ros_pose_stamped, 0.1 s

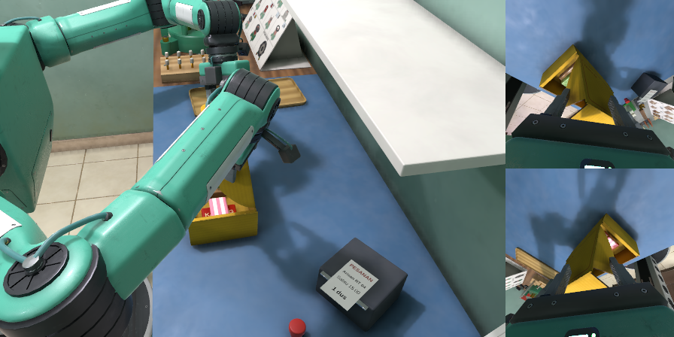R 554 -179 192, 0 42 -91, -63 -70 -32, 75. L 553 -25 191, 0 -41 -91, 65 -69 31, 75. Base. Camera 448 -800 706, 16 74 -65, 98 -20 1
right_pose: {position: {x: 0.5539, y: -0.1794, z: 0.1918}, orientation: {x: -0.920, y: 0.329, z: 0.072, w: 0.202}}
right_gripper: {position: 0.0748}
left_pose: {position: {x: 0.5531, y: -0.0246, z: 0.1906}, orientation: {x: 0.917, y: 0.337, z: -0.072, w: 0.198}}
left_gripper: {position: 0.0752}
base: {forward: 0.0000, left: 0.0000, turn_left: 0.000}

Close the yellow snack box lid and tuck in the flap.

right_pose: {position: {x: 0.5348, y: -0.1774, z: 0.1745}, orientation: {x: -0.919, y: 0.330, z: 0.072, w: 0.203}}
right_gripper: {position: 0.0746}
left_pose: {position: {x: 0.5339, y: -0.0278, z: 0.1734}, orientation: {x: 0.917, y: 0.338, z: -0.073, w: 0.200}}
left_gripper: {position: 0.0750}
base: {forward: 0.0000, left: 0.0001, turn_left: 0.000}
